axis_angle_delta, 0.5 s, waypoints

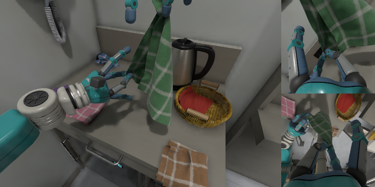R 435 39 493, -2 -14 -99, -56 -82 13, 0, tips 0 -4 124, 76 0 122, 0 4 127, -75 0 122. L 462 120 318, 76 -65 -1, -65 -76 0, 0, tips 0 -1 123, 77 0 121, 0 -10 126, -83 0 119. Base. Head 13 41. Camera 158 18 533, 73 16 -66, 22 -98 0

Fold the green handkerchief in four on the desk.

right position: 0.0 0.0 0.0; rotation: 0.93 0.36 -0.01 0.7; thumb: 0.0 2.1 -1.4; index: 0.1 0.0 0.0; middle: 0.0 -3.4 -2.3; ring: -0.1 0.0 0.0
left rotation: 0.11 -0.19 -0.98 0.7; thumb: 0.0 -1.4 -1.0; index: -0.1 0.0 0.1; middle: 0.0 2.7 -1.8; ring: -0.2 0.0 -0.1
base: -0.1 0.0 0.0
head: 0.1 0.1
